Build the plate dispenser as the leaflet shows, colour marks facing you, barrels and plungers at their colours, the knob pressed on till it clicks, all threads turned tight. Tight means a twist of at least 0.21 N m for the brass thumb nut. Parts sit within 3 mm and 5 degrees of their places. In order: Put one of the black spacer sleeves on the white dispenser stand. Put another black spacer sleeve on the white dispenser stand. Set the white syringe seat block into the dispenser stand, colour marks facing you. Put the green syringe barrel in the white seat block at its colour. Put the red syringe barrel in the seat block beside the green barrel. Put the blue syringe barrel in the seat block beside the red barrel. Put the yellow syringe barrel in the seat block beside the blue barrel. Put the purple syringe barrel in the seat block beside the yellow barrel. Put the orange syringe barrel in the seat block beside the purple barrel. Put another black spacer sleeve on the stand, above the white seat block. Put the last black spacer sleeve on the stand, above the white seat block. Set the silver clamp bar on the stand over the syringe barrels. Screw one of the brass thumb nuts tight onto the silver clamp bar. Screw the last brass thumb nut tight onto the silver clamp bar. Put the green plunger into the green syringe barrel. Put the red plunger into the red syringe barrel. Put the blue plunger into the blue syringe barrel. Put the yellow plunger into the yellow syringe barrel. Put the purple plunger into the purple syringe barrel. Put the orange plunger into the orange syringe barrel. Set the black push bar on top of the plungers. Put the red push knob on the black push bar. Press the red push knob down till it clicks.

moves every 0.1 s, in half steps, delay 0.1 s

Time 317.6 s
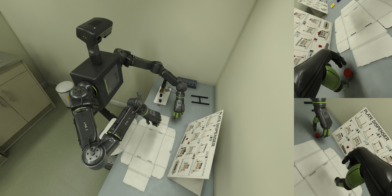C546 R513680371499600500600501502027t515517624i515576625m506543574r490540566l479539559e451639303 L558715410501600499518501598039t515480624i523426625m506426625r490460566l479461559e521661495

L499512501i500505500m500505500
L497504500t500497501i500505500m500505500
Lt500497501i500505500m500505500
Lt500497500i500505500m500505500
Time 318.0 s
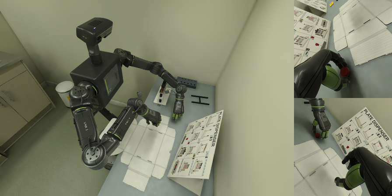C546 R513680371499600500600501502027t515517624i515576625m506543574r490540566l479539559e451639303 L558717410501600499518501598027t515476625i523433626m506433625r490460566l479461559e521661494

Lt500494500i500506500m500505500
Lt500499500i500506500m501500500
L499494501t501493499i500502499m500502499
L499484504t501487497i499503498m500504498r500500498l500500498
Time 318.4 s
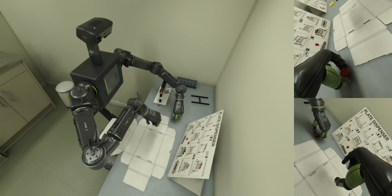C546 R513680371499600500600501502027t515517624i515576625m506543574r490540566l479539559e451639303 L558716410501600499518501598025t515476625i524437626m507435626r490460566l479461559e521661494

L496468510r500500497
L490452529t501489497i499505498m500505498l501500497
L486440549t501489497i499507499m500506498r500500497
L481434563t501488497m500507498r500500497l501499497
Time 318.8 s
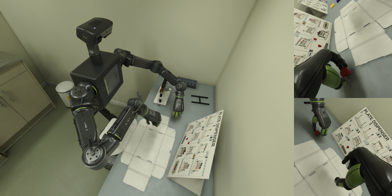C546 R513680371499600500600501502027t515517624i515576625m506543574r490540566l479539559e451639303 L557707416501600499518501598023t515474624i524436625m506435625r490460563l479461557e521658502

L477434573t501486497
L477434576t501485496i499508497m499508497r500500497l500500498
L478434578t501484496r500500497l500500498
L477432576l500500498
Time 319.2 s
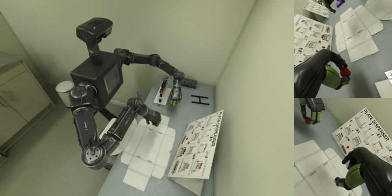C546 R513680371499600500600501502027t515517624i515576625m506543574r490540566l479539559e451639303 L552693433501600499518501598022t515474625i524436625m506436625r490460559l479460554e516651518

L478432575r500499498l500499498
L478434575e470458557
L477434576
L477434576r499499499l500499499
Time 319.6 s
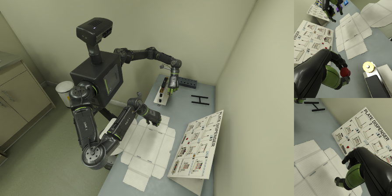C546 R513680371499600500600501502027t515517624i515576625m506543574r490540566l479539559e451639303 L548680448501600499518501598022t515474625i524436625m506436625r491460558l479459552e508642531

L478434575
L478440572
L479450568i499507498r500498499
L482478556
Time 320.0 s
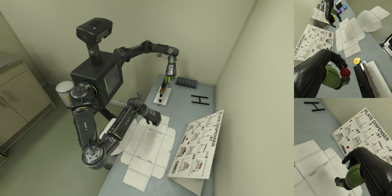C546 R513680371499600500600501502027t515517624i515576625m506543574r490540566l479539559e451639303 L543667464501600499518501598022t515474625i524436625m506436625r490459557l478458551e498635541

L487506542
L493524523
L495528509501500501500
L496518502
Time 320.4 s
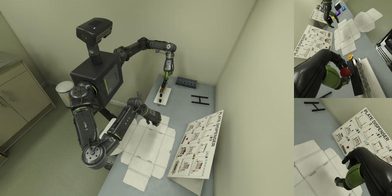C546 R513680371499600500600501502027t515517624i515576625m506543574r490540566l479539559e451639303 L541669472501600499518501598022t515474625i524436625m506436625r490457556l478458551e493634545

hold
hold
hold
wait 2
L498496496
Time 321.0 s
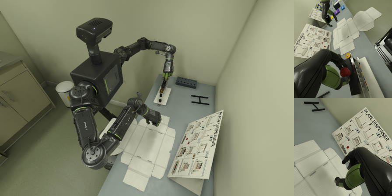C546 R513680371499600500600501502027t515517624i515576625m506543574r490540566l479539559e451639303 L541670473501600500518500598022t515474625i524436625m506436625r490457556l478458551e493634545

hold
hold
L496498499
hold
hold
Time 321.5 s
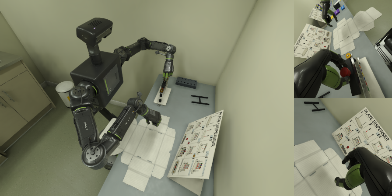C546 R513680371499600500600501502027t515517624i515576625m506543574r490540566l479539559e451639303 L541670472501600500518500598022t515474625i524436625m506436625r490457556l478458551e493634545

L497500497501500496500
L496504496503500494500
L494506497501500496500
L496508499
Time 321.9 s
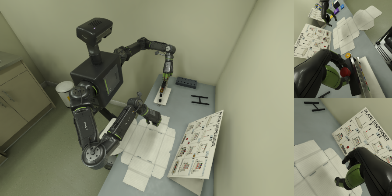C546 R513680371499600500600501502027t515517624i515576625m506543574r490540566l479539559e451639303 L540671472503600500518499598022t515474625i524436625m506436625r490457556l478458551e492633545

L497508500
L499508499
hold
hold
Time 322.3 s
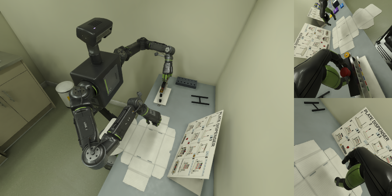C546 R513680371499600500600501502027t515517624i515576625m506543574r490540566l479539559e451639303 L540673472504600500518499598022t515474625i524436625m506436625r490457556l478458551e492634545

L496498499
hold
hold
L499504499
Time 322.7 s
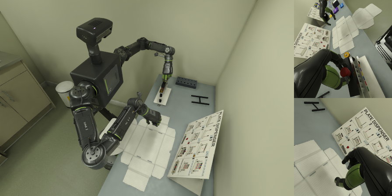C546 R513680371499600500600501502027t515517624i515576625m506543574r490540566l479539559e451639303 L540673472504600500518499598022t515474625i524436625m506436625r490457556l478458551e492634545

L499508499
L499506499
hold
hold
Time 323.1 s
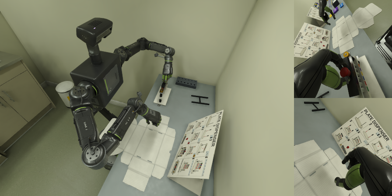C546 R513680371499600500600501502027t515517624i515576625m506543574r490540566l479539559e451639303 L540675472504600500518499598023t515474625i524436625m506436625r490457556l478458551e492634545

Lt501488497i499506499m500506498
Lt500496499i500502499m500502499
L497498500t500501500i500499500m500499500
Lt500503500i500497500m500497500
Lt500505500i500495500m500495500
Lt500508500i500490500m500490500r500500503l500501501
Lt500505500i500492500m500492500r500501504l500502505
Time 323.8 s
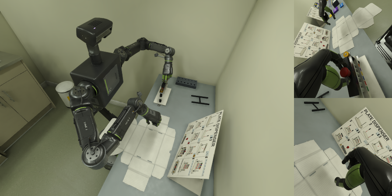C546 R513680371499600500600501502027t515517624i515576625m506543574r490540566l479539559e451639303 L540675472504600500518499598030t515478625i524432625m506432625r490457556l478458551e492634545

Lt500502500r500502507l500501504
Ll500501503
Lr500500503l500500502
Lt500499500r500500502
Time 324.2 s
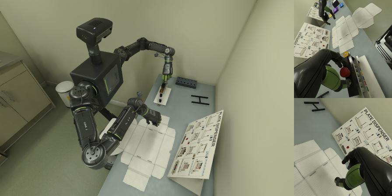C546 R513680371499600500600501502027t515517624i515576625m506543574r490540566l479539559e451639303 L540675472504600500518499598041t515481625i524426625m506425625r490459563l478460556e492634545

Lr500500502l501500502
L497494497r500501503
L497486497r500500502l501500502
L497476500r500501501
L497466500
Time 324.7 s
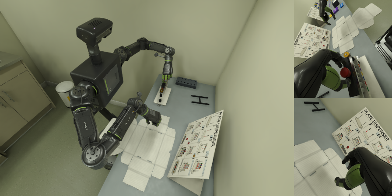C546 R513680371499600500600501502027t515517624i515576625m506543574r490540566l479539559e451639303 L540673472504600500518499598040t515481625i524426625m506425625r490459566l479460558e492634545

L499458499l500501501
L497462497
L497472497
L499484499
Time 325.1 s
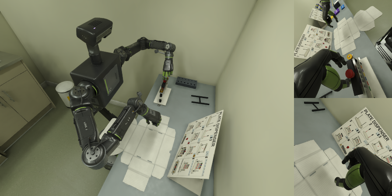C546 R513680371499600500600501502027t515517624i515576625m506543574r490540566l479539559e451639303 L540665472504600500518499598040t515481625i524426625m506425625r490460566l479461559e493633545

hold
hold
hold
Lt515494500i501489500m501496501r500500501
Lt540475493i502468497m501479503r499499517l500501504
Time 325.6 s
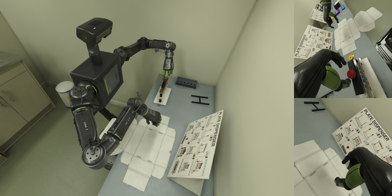C546 R513680371499600500600501502027t515517624i515576625m506543574r490540566l479539559e451639303 L540664472504600500518499598040t515481625i524425625m506425625r490460566l479461559e493633544

Lt552453478i502446483m500446495r496473548l497492529
Lt539438461i501448477m498432480r491421547l486458544
Lt503435454i501463476m498446476r493402518l481426528
Lt492458467m498473481r496423488l481427501
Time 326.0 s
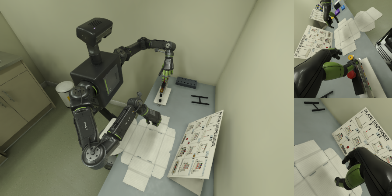C546 R513680371499600500600501502027t515517624i515576625m506543574r490540566l479539559e451639303 L540665472504600500518499598042t572418590i526365605m505357612r483393620l466427605e494633544

Lt491480484i500495496m499497497r500467482l491461489
Lt493496499i497507507m499508507r500490491l497486490
Lt495513509i491538525m499548521r501519512l500504503
Lt487527514i490570528m500590500r504566515l508538512
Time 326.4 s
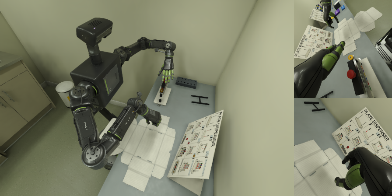C546 R513680371499600500600501502027t515517624i515576625m506543574r490540566l479539559e451639303 L540665472504600500518499598019t558400578i523369610m504364616r483363604l458385592e493633544

Lt478541509i494577517m502591468r507595484l517572493
Lt468546496i499560502m503559452r506577451l518568467
Lt476532493i501530496m502519466r504536450l519536456
Lt484519497i501511497l508506472
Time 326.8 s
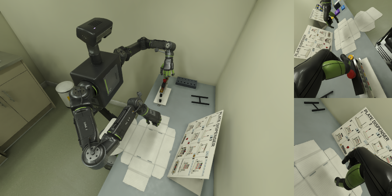C546 R513680371499600500600501502027t515517624i515576625m506543574r490540566l479539559e451639303 L540665472504600500518499598000t533443585i517445627m506455584r490459581l476459578e493633544

Lt494504498i500504499m500501494r500500493l501501491
L496500499t498501499m500500496l500500497
L500510500500500503500t498501499
L503520500497500506500i500501500r500500499
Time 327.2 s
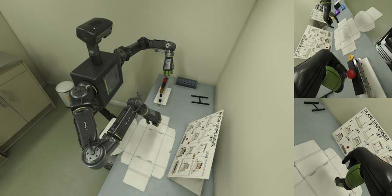C546 R513680371499600500600501502027t515517624i515576625m506543574r490540566l479539559e451639303 L541666472503600500518499598000t523455581i517451625m506456575r490460567l478461560e494633544

L503522500
L500520500
L497518500
L496514499
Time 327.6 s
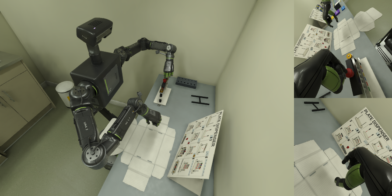C546 R513680371499600500600501502027t515517624i515576625m506543574r490540566l479539559e451639303 L541670472501600499518501598000t521456581i517452624m506456575r490460566l478461559e493634544

L497512497
L499516499i500499500
L501522501501500501500
L500526503i500497501
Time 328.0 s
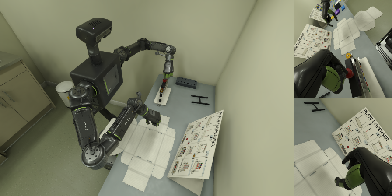C546 R513680371500600500600500502027t515517624i515576625m506543574r490540566l479539559e451639303 L541672471501600499518501598000t521456581i518457622m506456575r490460566l478461559e493635544

L500528506i499495502
L500530508
L500532508i498491504
Li498489505
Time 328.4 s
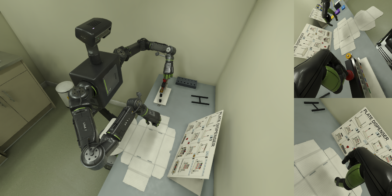C546 R513680370500600500600500502027t515517624i515576625m506543574r490540566l479539559e451639303 L541672470501600499517501598000t521456581i519462620m506456575r490460566l478461559e494635544

Li497487506
hold
L502532510i497484506
Lt500499500i497482506
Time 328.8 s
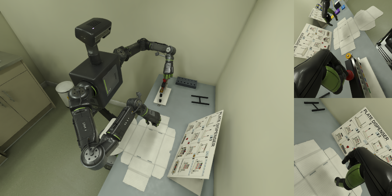C546 R513680371500600500600500502027t515517624i515576625m506543574r490540566l479539559e451639303 L541672471501600499517501598000t521457581i519461621m506456575r490460566l478461559e494635544

Li497481506
L502532507i496480506
L499522507i496478506
L500512506i496477506
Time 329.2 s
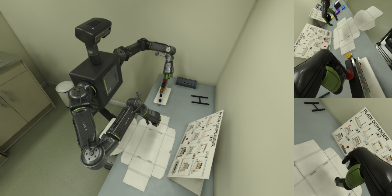C546 R513680371500600500600500502027t515517624i515576625m506543574r490540566l479539559e451639303 L541672471501600499517501598000t521457581i518458623m506456575r490460566l478461559e494635544

L500502503i496478505
L499488499i497482504
L496474496i497484503
L496460496i499496501e503488500
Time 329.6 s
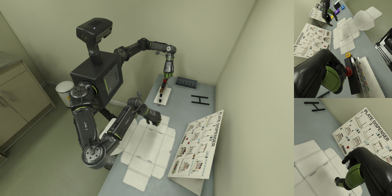C546 R514680371499600500600501502027t515517624i515576625m506543574r490540566l479539559e451639303 L541670472500600499518500598000t521456580i516443627m506456575r490460566l478461559e494634544

L496456499i501507498
L496460502i501509498
L497476500
Li501505499
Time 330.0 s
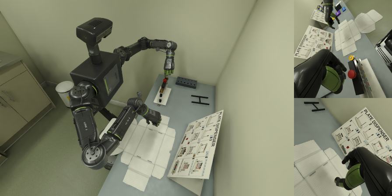C546 R513680371499600500600501502027t515517624i515576625m506543574r490540566l479539559e451639303 L541662472501600499518500598000t521456580i517448626m506456575r490460566l478461559e495633544

hold
hold
Rt500494500i500506500 L497484500
Rt500482500i500518500 L499466504
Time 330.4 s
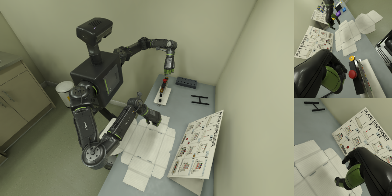C546 R513680371499600500600501502027t515517624i515576625m506543574r490540566l479539559e451639303 L541662472500600499518500598000t521456580i517451625m506456575r490460566l478461559e495632543

Rt500475500i500525500 L505450518
Rt500478499i500520499 L512444535
Rt500486498i501513498 L515442549
L515446552
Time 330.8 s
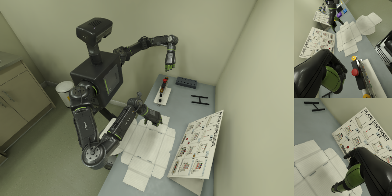C546 R513680371499600500600501502067t515490624i515602625m506543574r490540566l479539559e451639303 L544649479501600499518501598000t521456580i517451625m506456575r490460566l478461559e496631543

L512458540
L507472525
L503486511
L500494503
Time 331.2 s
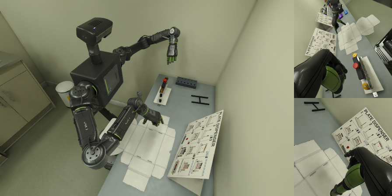C546 R513680371499600500600501502071t515488623i516606624m506543574r490540566l479539559e451639303 L546643486501600499518501598000t521456580i517452625m506456575r490460566l478461559e497630542

hold
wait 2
Lt500500508i499492502m500500504r500500501
Lt498508529i499474504m499499520r500502513l500502506
Lt495533542i501460503m498478541r499489539l500499527
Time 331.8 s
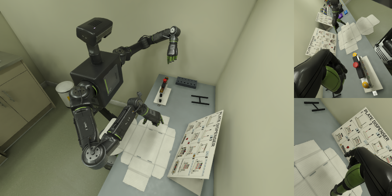C546 R513680371499600500600501502071t515488623i516606624m506543574r490540566l479539559e451639303 L546643486501600499518500598000t521456585i517448626m506457577r490460567l478461560e497630542

Lt495551535i503456499m498445545r498453554l497475546
Lt496546516i504467496m499446530r498435542l493441539
Lt498529501i503480496m500462510r499450518l493439518
Lt499513497m500481500r499471500l498462500
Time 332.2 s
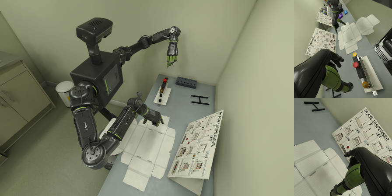C546 R513680371499600500600501502071t515488623i516606624m506543574r490540566l479539559e451639303 L546643486501600499518500598085t516504625i520400626m504407626r488411624l473425610e497630542

Lr500489498l501486495
Ll501493496
Lt500501500
hold
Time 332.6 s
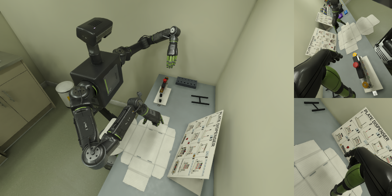C546 R513680371499600500600501502071t515488623i516606624m506543574r490540566l479539559e451639303 L546643486501600499518500598096t515512623i521394624m504394625r488394622l473400605e497630542

Ll499496498
hold
hold
hold
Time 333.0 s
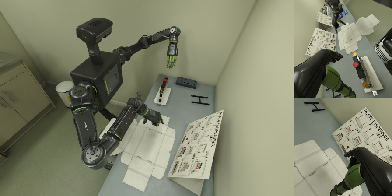C546 R513680371499600500600501502071t515488623i516606624m506543574r490540566l479539559e451639303 L546643486501600499518500598096t515513623i521394624m504394625r488393622l472396603e497630542

hold
hold
hold
hold
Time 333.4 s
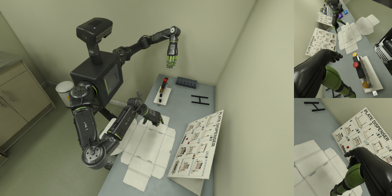C546 R513680371499600500600501502071t515488623i516606624m506543574r490540566l479539559e451639303 L546643486501600499518500598096t515513623i521394624m504394625r488393622l472396602e497630542

hold
hold
hold
hold
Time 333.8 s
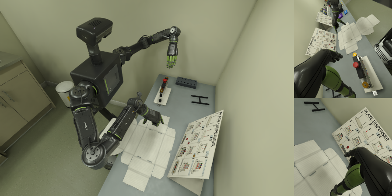C546 R513680371499600500600501502071t515488623i516606624m506543574r490540566l479539559e451639303 L546643486501600499518500598096t515513623i521394624m504394625r488393622l472396602e497630542

done
